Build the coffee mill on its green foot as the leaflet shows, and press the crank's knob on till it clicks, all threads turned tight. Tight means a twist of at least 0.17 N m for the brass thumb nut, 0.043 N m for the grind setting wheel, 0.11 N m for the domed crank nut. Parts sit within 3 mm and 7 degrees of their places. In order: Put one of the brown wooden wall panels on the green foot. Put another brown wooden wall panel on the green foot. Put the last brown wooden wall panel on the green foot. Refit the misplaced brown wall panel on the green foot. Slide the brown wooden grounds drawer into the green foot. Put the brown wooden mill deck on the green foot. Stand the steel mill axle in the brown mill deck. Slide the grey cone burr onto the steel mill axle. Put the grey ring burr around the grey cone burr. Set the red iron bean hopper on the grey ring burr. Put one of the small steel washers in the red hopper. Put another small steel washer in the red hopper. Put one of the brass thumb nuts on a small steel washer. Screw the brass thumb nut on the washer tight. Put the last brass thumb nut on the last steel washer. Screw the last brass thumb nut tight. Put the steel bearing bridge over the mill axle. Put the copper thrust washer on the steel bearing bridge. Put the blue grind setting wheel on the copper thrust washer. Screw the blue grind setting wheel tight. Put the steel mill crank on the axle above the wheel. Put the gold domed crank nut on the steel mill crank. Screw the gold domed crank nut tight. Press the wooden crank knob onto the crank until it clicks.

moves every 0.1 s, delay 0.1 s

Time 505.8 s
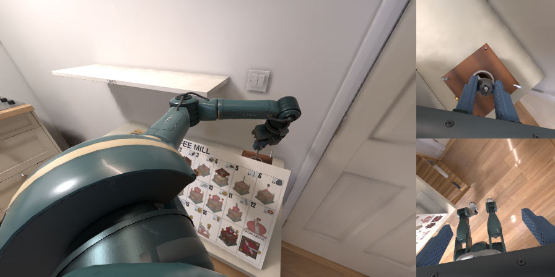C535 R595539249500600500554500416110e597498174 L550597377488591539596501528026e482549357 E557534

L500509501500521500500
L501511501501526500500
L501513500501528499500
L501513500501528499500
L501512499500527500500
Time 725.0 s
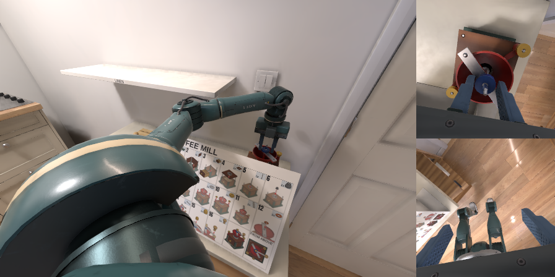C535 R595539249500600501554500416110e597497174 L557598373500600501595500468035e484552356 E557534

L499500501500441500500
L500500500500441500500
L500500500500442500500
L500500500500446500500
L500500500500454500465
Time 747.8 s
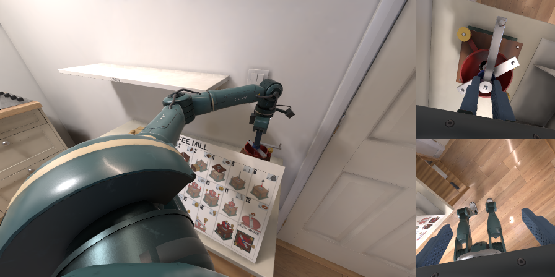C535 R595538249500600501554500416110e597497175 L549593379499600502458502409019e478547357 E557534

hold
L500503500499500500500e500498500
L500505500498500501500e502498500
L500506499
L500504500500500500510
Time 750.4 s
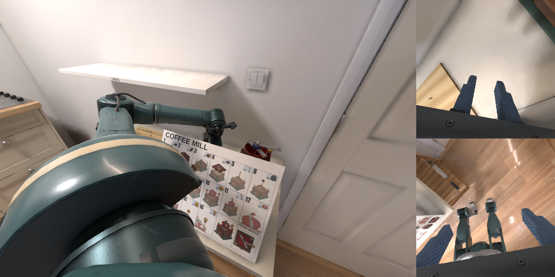C535 R595538249500600501554500416110e596497175 L500613395493591541522542412030e436546348 E557534

L457515527493476491500
L457513528492477492500
L456512525490479493500
L455511521489481493500
L452510517489482493500
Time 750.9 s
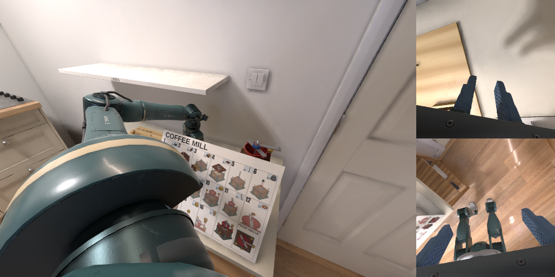C535 R595538249500600501554500416110e596497174 L476620408493597524563523426030e430544345 E557534

L450510513489483493500
L450511510489484494500
L450513509489484496500
L450514508491484498500
L453514507494485499500
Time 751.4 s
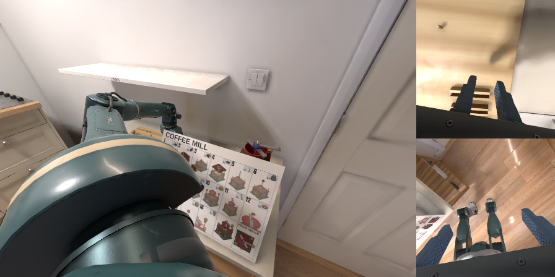C535 R595538249500600501554500416110e596497175 L449626414500600502585501447030e430544345 E557534

L461510506496490500500
L472506506498495500500
L485502504
hold
L500500500
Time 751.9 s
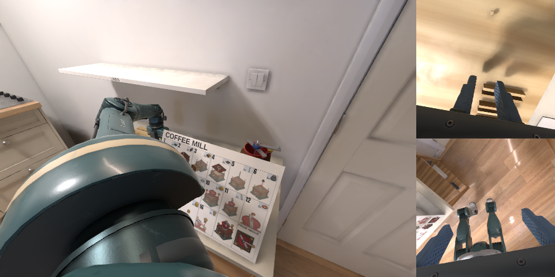C535 R595538249500600501554500416110e596497174 L434630417501600497591498458030e436548348 E557534

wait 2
B498503500
B495508500
B492514500
B489520500
B486525501
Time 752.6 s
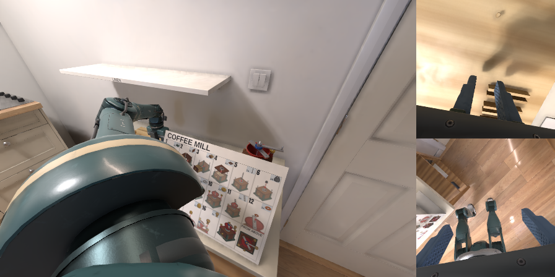C535 R595538249500600501554501416110e596497175 L434630417501600498591498458030e435548348 E557534

B483529501
B481533501
B480535500
B480536500
B480536500
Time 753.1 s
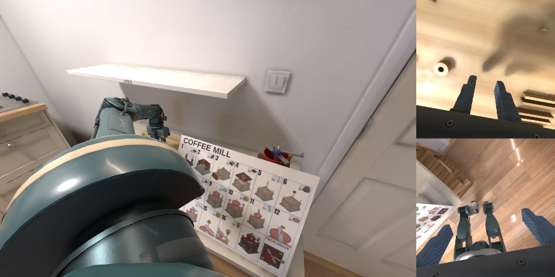C535 R595538249500600501554500416110e596497175 L434630417501600497591498458030e436548348 E557534

B480535501
B481533501
B482530501
B485526500
B487522500
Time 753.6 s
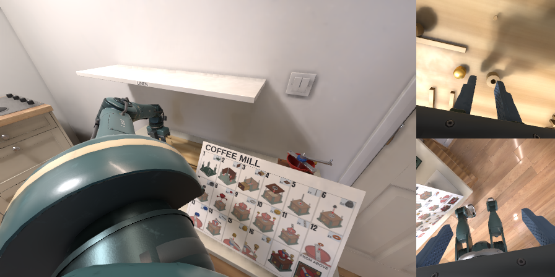C535 R595538249500600500554500416110e597497174 L434630417501600497591498458030e436548348 E557534

B490517500
B494512500
B497506500
hold
hold
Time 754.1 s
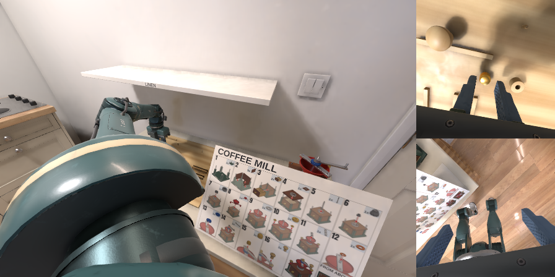C535 R595538249500600500554500416110e597497174 L434630417501600497591498458030e436548348 E557534

hold
hold
L499509499501500501500
L498517498502500502500
L499518499
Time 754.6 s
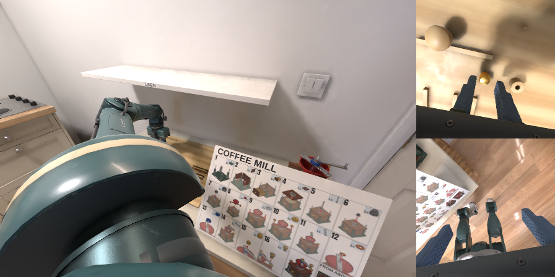C535 R595538249500600501554500416110e596497175 L434631417501600498591499458030e436548348 E557534

L500514500
L500507501
L499502500
hold
L500500500500499500470
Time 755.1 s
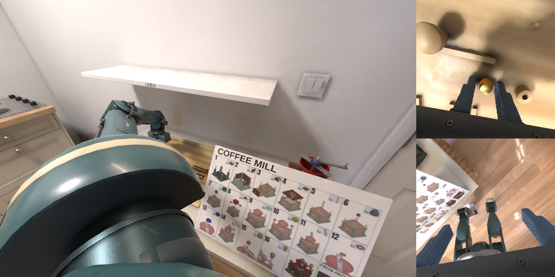C535 R595538249500600501554500416110e596497175 L434637416499600499591500458030e438550349 E557534

L500500500
L500500500500500500500
hold
hold
hold
L500491500
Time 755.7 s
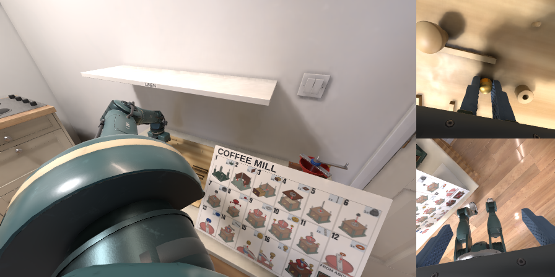C535 R595538249500600501554500416110e596497175 L434637416499600499591500458019e438550349 E557534

L503482499500499500500
L515480494500494500500
L528483489500488500500
L538487485500484499500
L543490483499483499500
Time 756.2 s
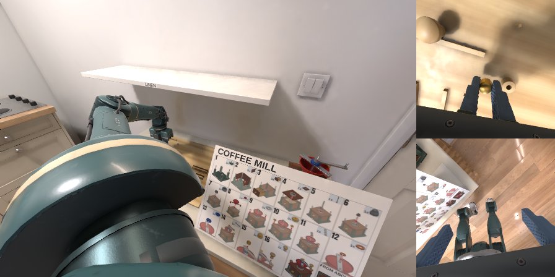C535 R595538249500600500554500416110e596497175 L440630414499600499594501466019e432545346 E557534

L544491482499482500500
L541492483500483500500
L532494487500486499500
L522496491499490499500
L512498495499495500500
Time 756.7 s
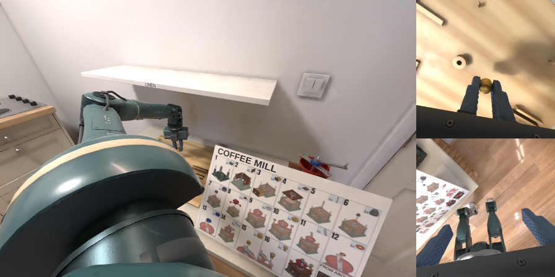C535 R595538249500600500554500416110e596497175 L461626406499600499600501496019e429543344 E557534

L504500498500498500500
L501500500
hold
hold
B501497501
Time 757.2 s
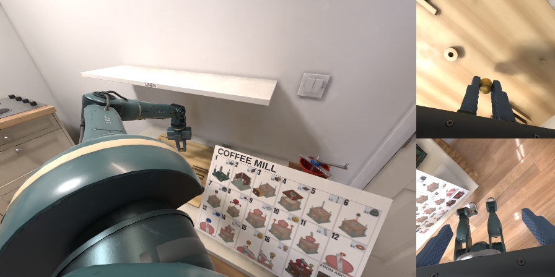C535 R595538249500600500554500416110e596497175 L464625405500600499600500501019e429543344 E557534

B504492503
B507487506
B509482508
B511478510
B513474511
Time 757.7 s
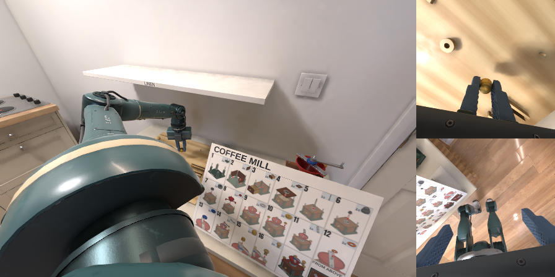C535 R595538249500600500554500416110e595497175 L464625405500600499600500501019e429543345 E557534

B515470513
B517467514
B518466515
B519464516
B519463517
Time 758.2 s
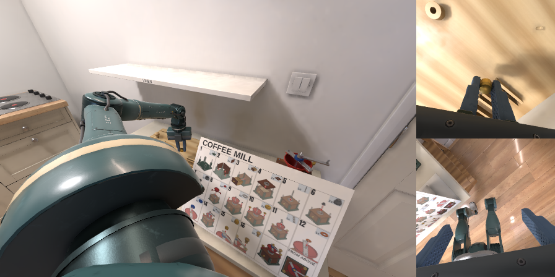C535 R595538249500600500554500416110e594497175 L464625405500600499600500501019e428543346 E557534

B519464517
B518465516
B518466515
B516468514
B515471512
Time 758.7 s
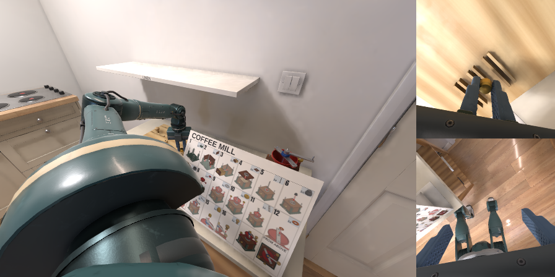C535 R595538249500600500554500416110e594497175 L464625405500600499600500501019e428543346 E557534

B513475511
B510480509
B508484507
L499500500 B506489505
B503494503
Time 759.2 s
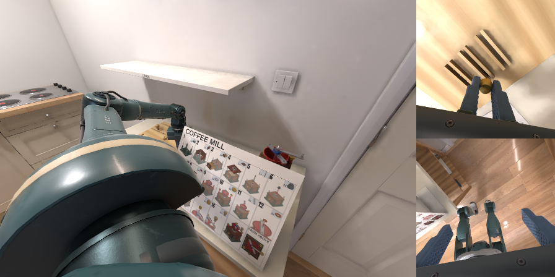C535 R595538249500600501554500416110e596497175 L464625405500600499600500501019e429543345 E557534

hold
hold
hold
hold
hold
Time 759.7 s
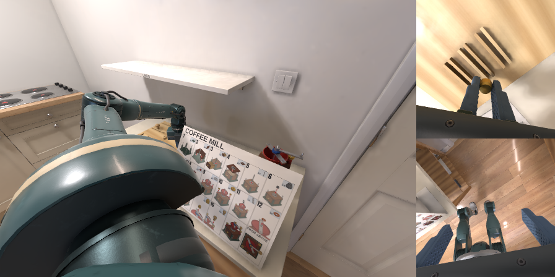C535 R595538249500600501554500416110e596497174 L464625405500600499600500501019e429543344 E557534

hold
R498507513504501502460 L508501510500496500500
R497515528508503505460 L517501520501491501500
R496522541511504507460 L522500525502482501500
R494525549513504508460e510512521 L523498523504475500500
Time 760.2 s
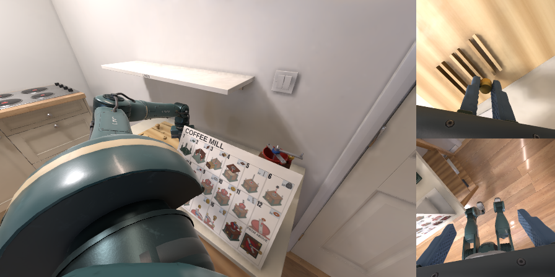C535 R594542257496600508552509415094e598499177 L469625410499600500599501510019e434545347 E557534

R493526553515504509460e510514522 L525495517505471497500
R493527554516505509460 L528494511506470495500
R494527553516505508460 L535492504507471493500
R494525552516505507460 L542490497507473490500
R494524551515505507460 L547489488508477488500
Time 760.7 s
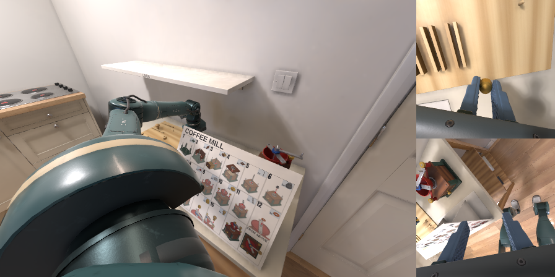C535 R591557285482592535541539418049e604508189 L485622416505599511580490559019e441549350 E557534

R495524549515505507460e506521523 L549488481508481487500
R495523548515505506464e504520522 L549488474508485488500
R496523548515504506500e503522523 L547488470508488489500
R495522547515504506500e503527524 L546487468508492490500
R496522546515504505500e501527524 L545486468507494490500
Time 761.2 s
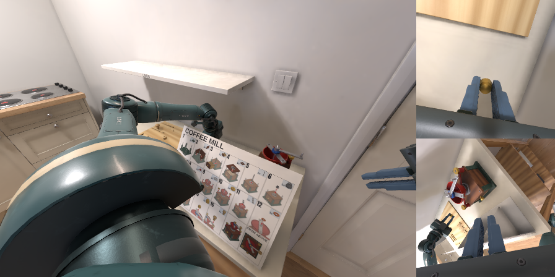C535 R588569311476577559528564428004e607519202 L510616405519593531555464575019e438547349 E557534

R496520545515505505500e499528525 L543484467506496492500
R497520544514505504500e497530525 L542482467505497494500
R497520544514504504500e495534525 L541477469503498496500
R497520543514504504500e492534526 L540473471
R497517536512504504500 L538468475498501501500
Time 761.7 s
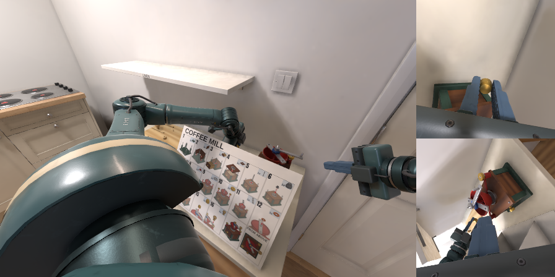C535 R586581335475557578517582445000e606536216 L533606388527587541546450574019e444549352 E557534

R498512528510503502500 L536465478494501504500
R500506515 L535463481490500507500
R500502505502501500500 L535464482486499509500e558491509
L537468482482495511500e565489504
L538473483480490512500e571490498
